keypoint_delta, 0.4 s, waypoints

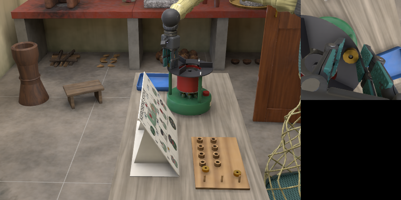R 87 705 1721, 0 100 0, -68 0 73, 36. Camera 943, -1 47 88, 100 2 0

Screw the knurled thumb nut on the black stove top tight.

R500499500477500528524500475
